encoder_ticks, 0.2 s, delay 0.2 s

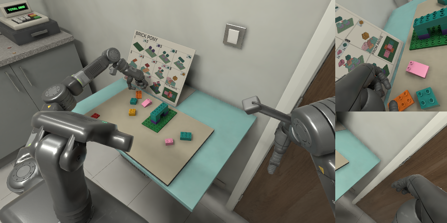R joints 147 65 -79 105 -82 106 -138, 421 -317 295, 0 0 -100, 100 0 0, 96, tips 15 -12 123, 21 106 124, 4 106 125, -13 107 122, -28 104 102. L joints 108 44 -83 49 115 -76 -51, 671 335 59, 1 -2 -100, -58 82 -2, 13, tips 18 -27 106, 18 -66 108, 6 -43 74, -10 -40 66, -21 -40 59. Torso joints 146. Base. Camera 58 -241 681, 61 39 -69, 53 -85 -1
3720,2784,1149,3244,1113,3255,477,96,15,-12,123,21,106,124,4,106,125,-13,107,122,-28,104,102,3279,2550,1106,2605,3357,1183,1469,13,18,-27,106,18,-66,108,6,-43,74,-10,-40,66,-21,-40,59,146,0,0,2048

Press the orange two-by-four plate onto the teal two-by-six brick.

3720,2784,1149,3245,1113,3255,477,96,15,-12,123,21,106,124,4,106,125,-13,107,122,-28,104,102,3241,2564,1102,2616,3349,1232,1473,14,18,-26,106,17,-66,108,6,-44,74,-10,-40,67,-21,-39,59,147,0,0,2048
